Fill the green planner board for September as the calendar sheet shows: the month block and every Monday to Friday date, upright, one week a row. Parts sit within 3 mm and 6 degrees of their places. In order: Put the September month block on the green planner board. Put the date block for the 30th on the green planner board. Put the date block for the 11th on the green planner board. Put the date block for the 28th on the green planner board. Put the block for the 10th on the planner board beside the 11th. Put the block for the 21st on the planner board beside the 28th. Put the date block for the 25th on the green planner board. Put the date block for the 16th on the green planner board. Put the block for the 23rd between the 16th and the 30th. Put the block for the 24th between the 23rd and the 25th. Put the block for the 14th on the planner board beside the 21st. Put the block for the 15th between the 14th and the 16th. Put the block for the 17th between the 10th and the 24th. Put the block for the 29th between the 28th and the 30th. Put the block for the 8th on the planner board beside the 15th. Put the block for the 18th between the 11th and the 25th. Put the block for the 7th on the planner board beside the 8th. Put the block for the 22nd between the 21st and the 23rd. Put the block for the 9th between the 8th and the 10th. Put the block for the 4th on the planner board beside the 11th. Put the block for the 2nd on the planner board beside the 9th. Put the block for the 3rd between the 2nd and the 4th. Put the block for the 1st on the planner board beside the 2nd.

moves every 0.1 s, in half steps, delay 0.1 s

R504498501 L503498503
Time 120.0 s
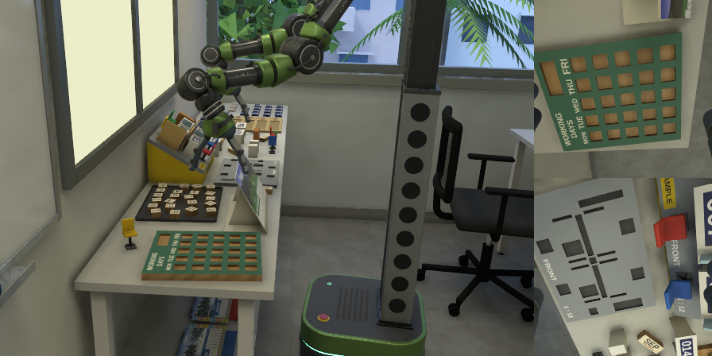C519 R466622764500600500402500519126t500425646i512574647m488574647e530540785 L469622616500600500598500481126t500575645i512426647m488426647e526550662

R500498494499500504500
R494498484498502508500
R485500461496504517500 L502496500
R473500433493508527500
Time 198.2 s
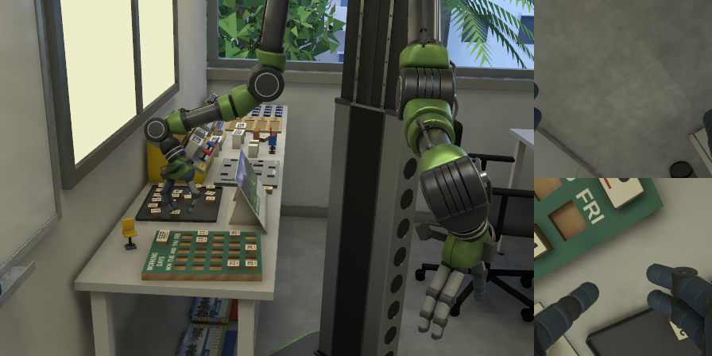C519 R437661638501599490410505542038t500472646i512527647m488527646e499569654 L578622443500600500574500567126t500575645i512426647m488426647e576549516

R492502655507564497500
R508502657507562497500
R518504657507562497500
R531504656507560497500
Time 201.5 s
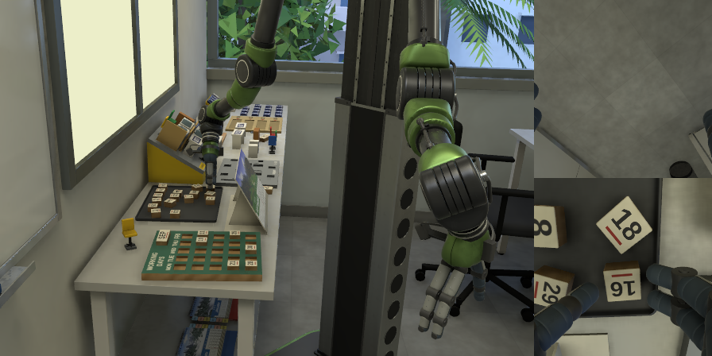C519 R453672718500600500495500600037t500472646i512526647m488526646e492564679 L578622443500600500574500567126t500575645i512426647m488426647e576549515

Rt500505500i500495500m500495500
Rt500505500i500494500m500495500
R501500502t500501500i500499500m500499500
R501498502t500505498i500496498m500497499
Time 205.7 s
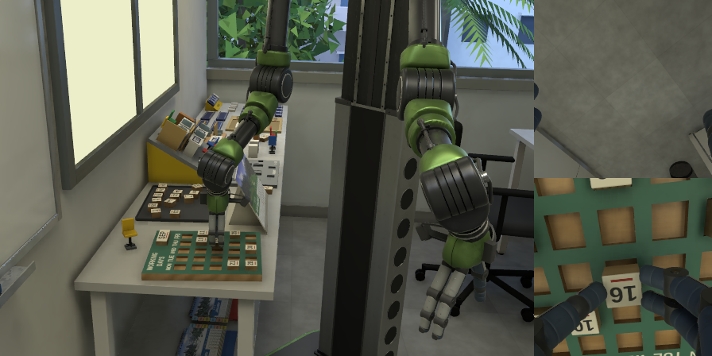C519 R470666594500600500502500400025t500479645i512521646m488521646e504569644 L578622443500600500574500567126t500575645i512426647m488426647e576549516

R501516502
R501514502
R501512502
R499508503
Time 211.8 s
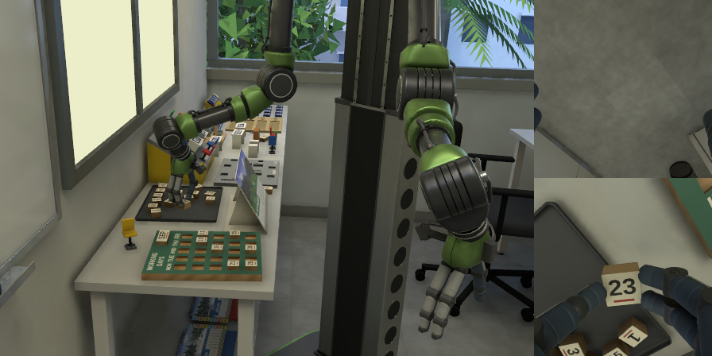C519 R441659645497600499441498419025t500478645i512520647m488521646e508569654 L578622443500600500574500567126t500575645i512426647m488426647e576549515

R572498418491622504500
R570498419492622497500
R569498417494622492500
R568500415495622489500
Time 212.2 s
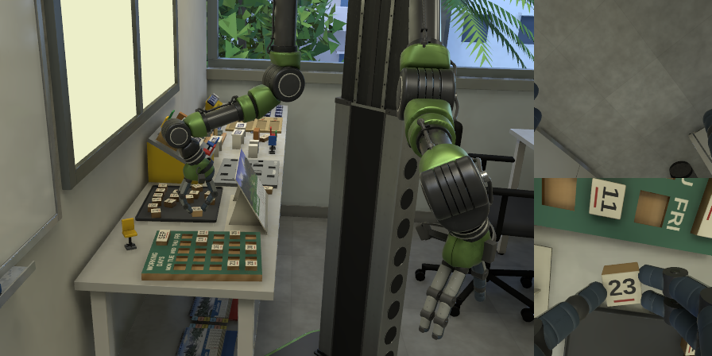C519 R453659630494600499403494478025t500478645i512520647m488521646e513569656 L579622443500600500574500567126t500575645i512426647m488426647e576549515

R568500415497622488500
R570498414496624491500
R570498414496624495500
R573498415495624498500
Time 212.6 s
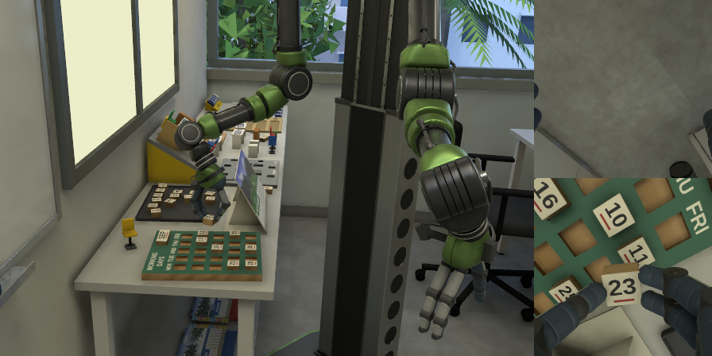C519 R464659615498600501412498547025t500478645i512520647m488521646e518569660 L578622443500600500574500567126t500575645i512426647m488426647e576549515

R571498416495622498500
R567498422496616500500
R557500430496604500500
R546508444494582500500
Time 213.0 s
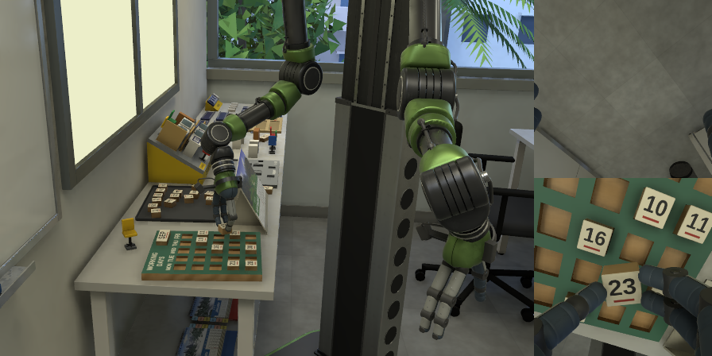C519 R476659601500600502463498593025t500478645i512520647m488521646e526567670 L579622443500600500574500567126t500575645i512426647m488426647e576549515

R530518459494558500500
R519528477496534500500
R511534489
R506526498498508501500
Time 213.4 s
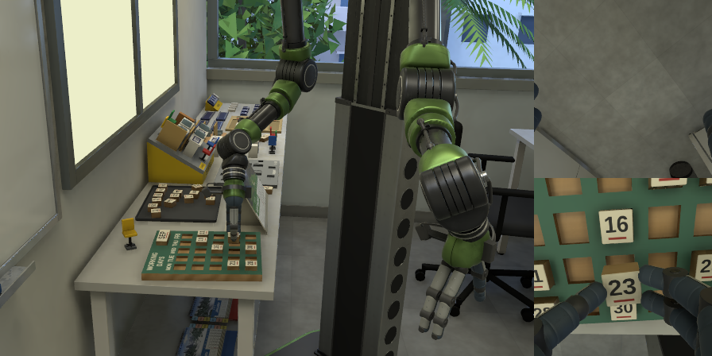C519 R481662595500600501495499600025t500478645i512520647m488521646e523566675 L578622443500600500574500567126t500575645i512426647m488426647e576549515

R502514499
hold
R499500503
hold
hold
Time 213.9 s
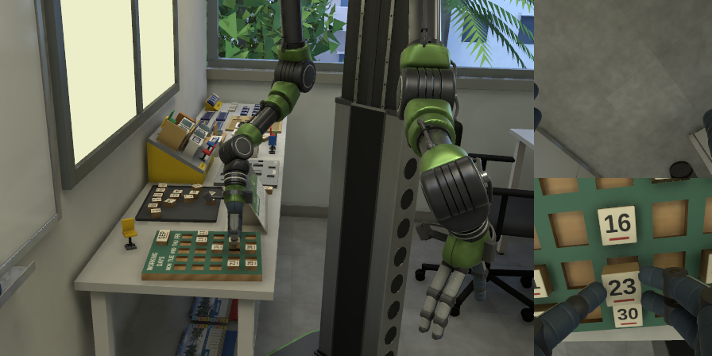C519 R481665594500600500497500600025t500478645i512520647m488521646e522566675 L578622443500600500574500567126t500575645i512426647m488426647e576549515

hold
R501506502
R501510502500502500500
R501516502500504500500
R502520504
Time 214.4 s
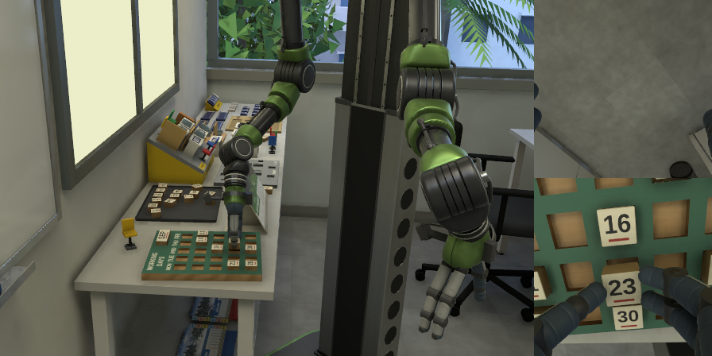C519 R481666594500600500498500600025t500478645i512520647m488521646e522566674 L578622443500600500574500567126t500575645i512426647m488426647e576549515

R502520504
R499516503
R499514503
R499512503
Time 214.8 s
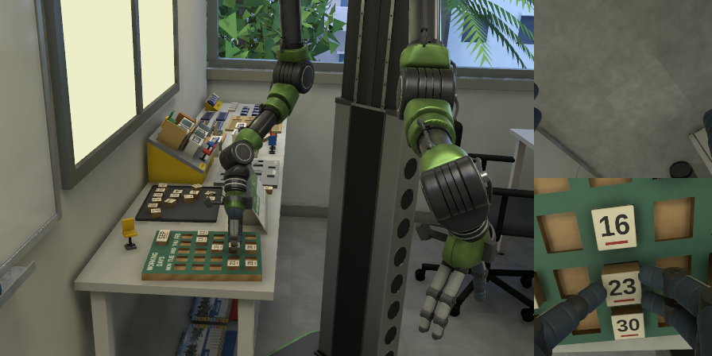C519 R481669594500600500499500600025t500478645i512520647m488521646e521567673 L578622443500600500574500567126t500575645i512426647m488426647e576549515

R501510502
hold
Ri500491498m500491497
hold
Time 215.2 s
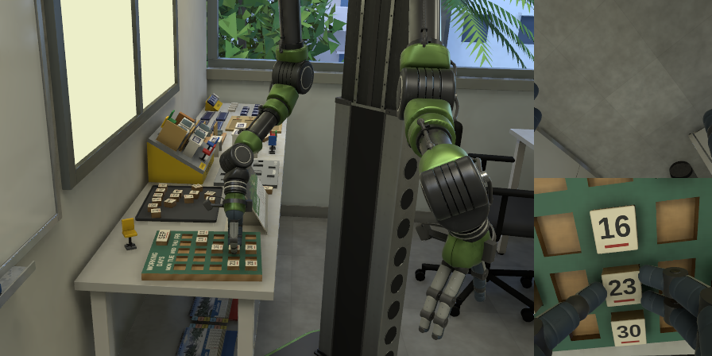C519 R481671594500600500499500600025t500478645i512520647m488521646e520567672 L578622443500600500574500567126t500575645i512426647m488426647e576549515

hold
Rt500505499i500495499m500496499
Rt500501500i500500499m500500501
Rt500499500i500502500m500502500
Rt500497500i500503500m500503500
Ri500502500
hold
Ri500502500
hold
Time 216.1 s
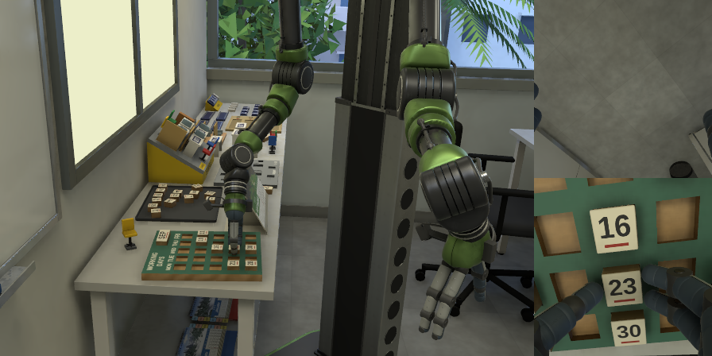C519 R481671594500600500499500600032t500475645i512524647m488524647e520567672 L578622443500600500574500567126t500575645i512426647m488426647e576549515

R499490503t500499500
R499476503
R495460504500502500500t500497500i500502500m500503500
R488446507500504500500
R467448518500510500500m500502500
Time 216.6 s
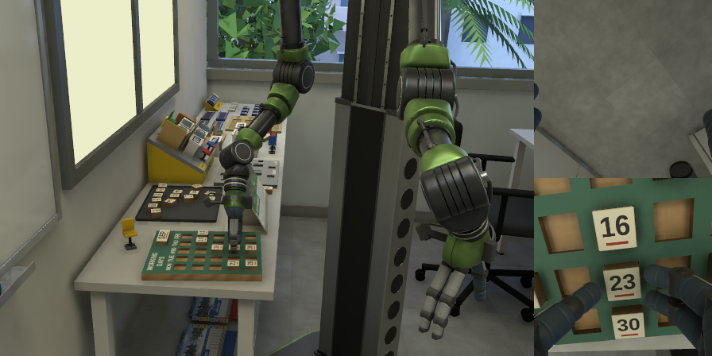C519 R481668594500600500499500600035t500474645i512525647m488525647e521567674 L578622443500600500574500567126t500575645i512426647m488426647e576549515

R438464533500520500500
R406482550500532500500
R384496570500542500500
R377500589500548500500
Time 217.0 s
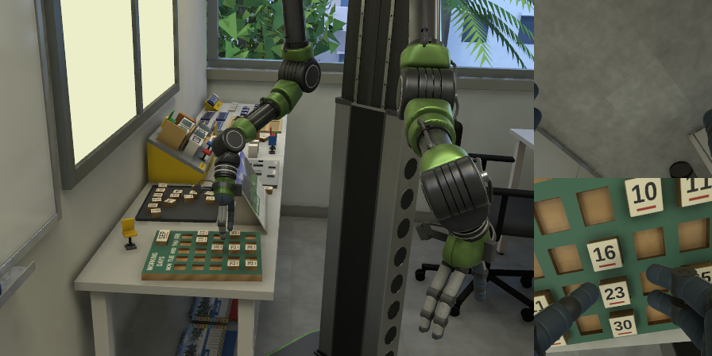C519 R472661599500600500509500600038t500472645i512527647m488527647e526566673 L578622443500600500574500567126t500575645i512426647m488426647e576549515

R379502605501552502500
R389502618501554502500
R403504630501556502500
R410502638503556501500
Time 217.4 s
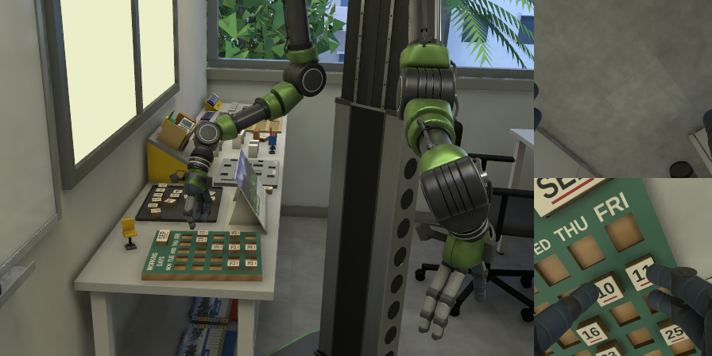C519 R452661615501600499538501592038t500472645i512527647m488527647e528567664 L578622443500600500574500567126t500575645i512426647m488426647e576549515

R418502641503556501500
R422504644503556501500
R425504647503556501500
R428504649503556501500
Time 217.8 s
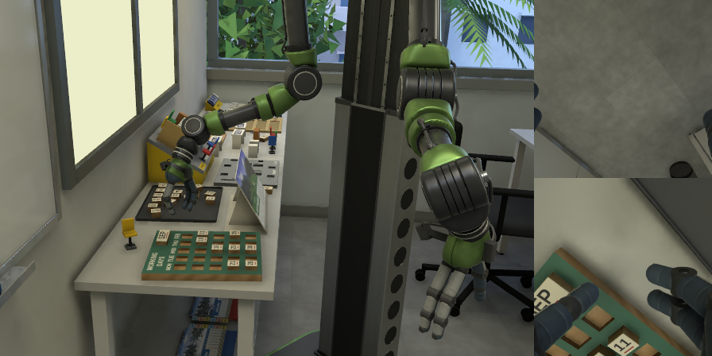C519 R437661638500600499566501575038t500472645i512527647m488527647e526568656 L578622443500600500574500567126t500575645i512426647m488426647e576549515

R433502650502556499500
R436502653502556499500
R439502654502556499500
R443504654503554501500
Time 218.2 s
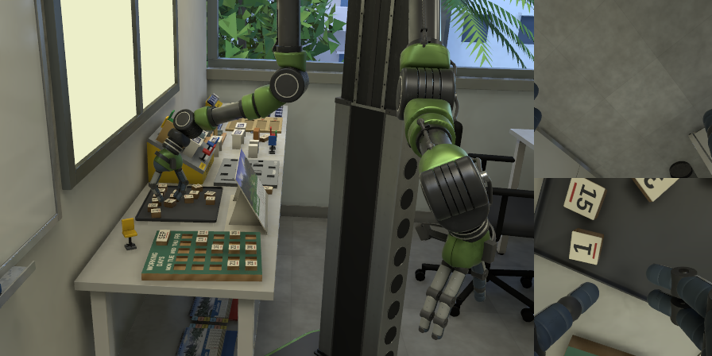C519 R425662663500600499587500550038t500472645i512527647m488527647e516569653 L578622443500600500574500567126t500575645i512426647m488426647e576549515

R446504655503554501500
R451504651503552501500
R454502643502550499500
R463506620502542499500
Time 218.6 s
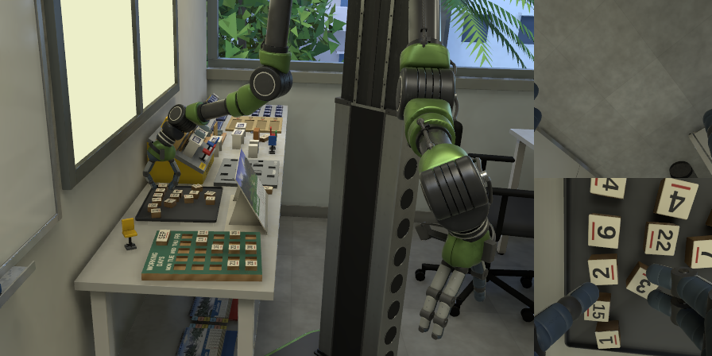C519 R416662688500600499598500520038t500472645i512527647m488527647e502569658 L578622443500600500574500567126t500575645i512426647m488426647e576549515

R476510586502530499500
R487512551502518499500
R495508524
hold
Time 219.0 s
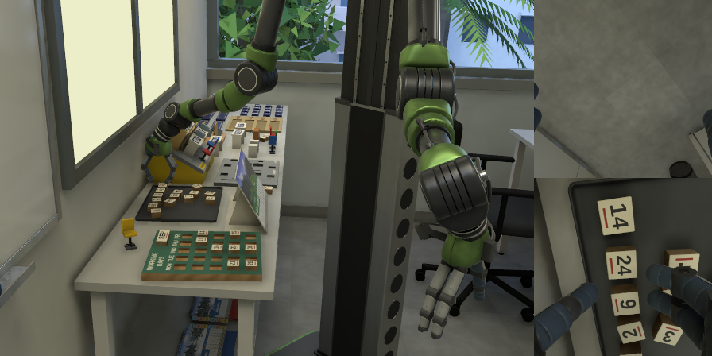C519 R410664705500600499600500499038t500472645i512527647m488527647e492567665 L578622443500600500574500567126t500575645i512426647m488426647e576549515

hold
hold
R503510501
R503522501
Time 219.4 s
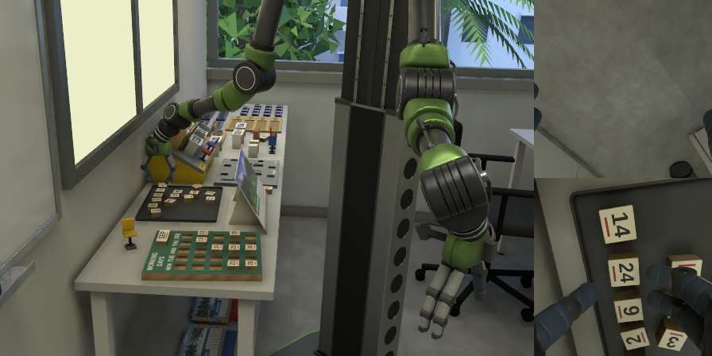C519 R410664706500600500600500498038t500472645i512527647m488527647e492567666 L578622443500600500574500567126t500575645i512426647m488426647e576549515

R503532501
R503536501
R503532501
R503526501t500504501i500495500m500496500
